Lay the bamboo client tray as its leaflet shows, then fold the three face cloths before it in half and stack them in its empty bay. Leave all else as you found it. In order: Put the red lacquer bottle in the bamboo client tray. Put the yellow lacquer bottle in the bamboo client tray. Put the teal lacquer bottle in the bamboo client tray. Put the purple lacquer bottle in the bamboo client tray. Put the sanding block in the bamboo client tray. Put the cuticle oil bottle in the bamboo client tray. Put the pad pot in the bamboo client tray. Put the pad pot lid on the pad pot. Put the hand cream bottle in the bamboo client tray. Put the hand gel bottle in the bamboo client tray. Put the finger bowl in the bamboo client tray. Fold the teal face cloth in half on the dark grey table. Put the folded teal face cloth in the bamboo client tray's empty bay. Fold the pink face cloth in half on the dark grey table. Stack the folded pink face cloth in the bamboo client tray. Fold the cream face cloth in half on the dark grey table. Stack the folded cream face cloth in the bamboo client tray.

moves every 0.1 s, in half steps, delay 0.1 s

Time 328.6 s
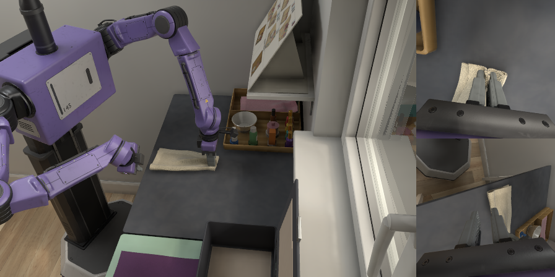C541 R427738490509582556513443581023e359680405 L488768516500600500483500401010e463640550

L498486502
L496476502
L494458504500500500497
L490444506
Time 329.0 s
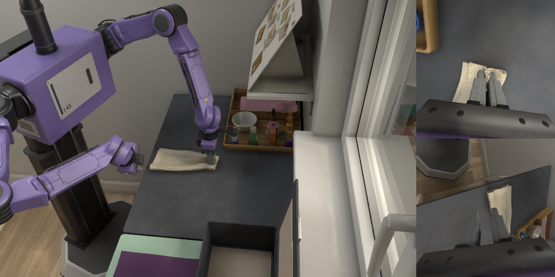C541 R427738490509582556513443581023e359680405 L487765517500600500483500401008e462638551

L490434506
L490436508
L492446506
L494460504
